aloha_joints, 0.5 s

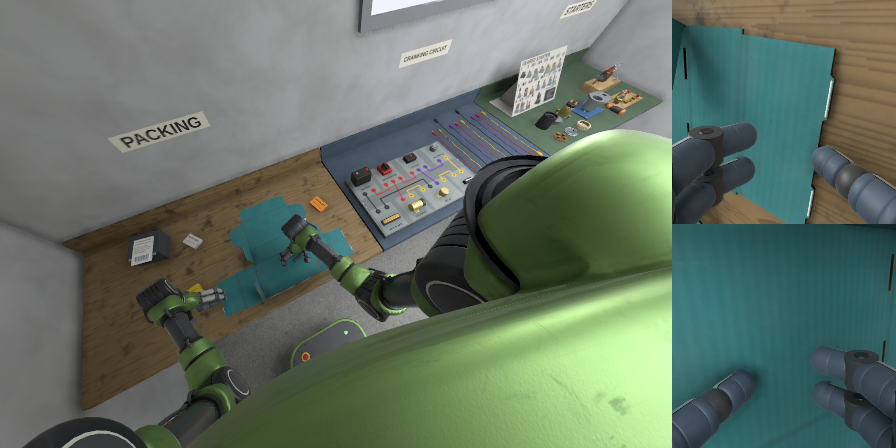R joints -19 5 83 -7 -91 -72, 472 -24 32, -1 54 -84, -3 84 54, 33, tips 0 -26 145, 12 24 146, -12 24 147. L joints 19 2 89 -5 -89 -109, 453 277 41, 0 -57 -82, 0 82 -57, 33, tips 0 26 146, 12 -24 147, -12 -24 147. Torso joints 781. Base. Camera 90 -31 920, 44 -24 -87, -48 -88 0
[0.324, 0.033, 1.547, -0.085, -1.550, -1.898, 0.26, 0.000, 0.026, 0.146, 0.012, -0.024, 0.147, -0.012, -0.024, 0.147, -0.335, 0.095, 1.456, -0.126, -1.582, -1.261, 0.26, 0.000, -0.026, 0.145, 0.012, 0.024, 0.146, -0.012, 0.024, 0.147, 0.781, 0.000, 0.000, 0.000]

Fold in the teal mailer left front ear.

[0.283, 0.034, 1.512, -0.087, -1.520, -1.853, 0.26, 0.000, 0.026, 0.146, 0.012, -0.024, 0.147, -0.012, -0.024, 0.147, -0.332, 0.092, 1.434, -0.115, -1.565, -1.262, 0.39, 0.000, -0.042, 0.148, 0.012, 0.025, 0.147, -0.012, 0.024, 0.147, 0.780, 0.000, 0.000, 0.000]
